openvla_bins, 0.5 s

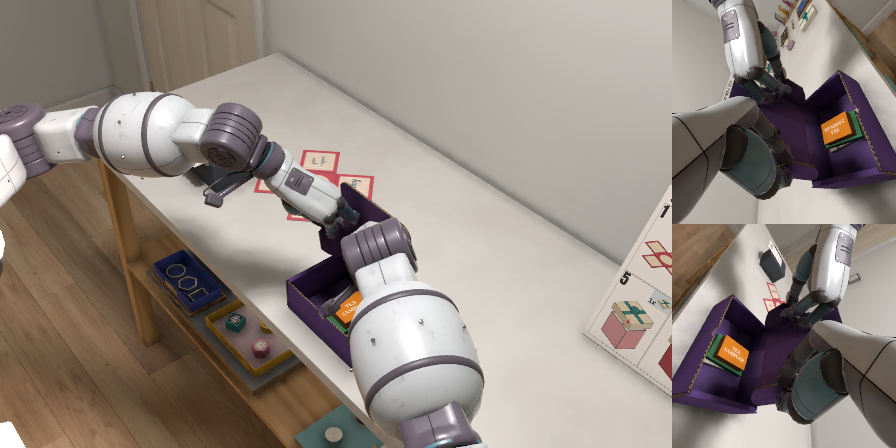R 96 90 1249, 44 51 74, -36 -66 67, 0, tips 18 43 152, 30 59 153, 6 65 152. L -7 5 1344, 31 41 86, -85 -28 45, 0, tips 18 -44 152, 30 -59 153, 6 -66 152. Base. Camera 1034, 0 -76 -64

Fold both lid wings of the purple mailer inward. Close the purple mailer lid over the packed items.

115 148 129 160 148 91 0 130 129 128 128 127 128 128 128 129 114 147 131 160 159 103 0 131 127 127 128 129 128 128 128 129 128 128 128
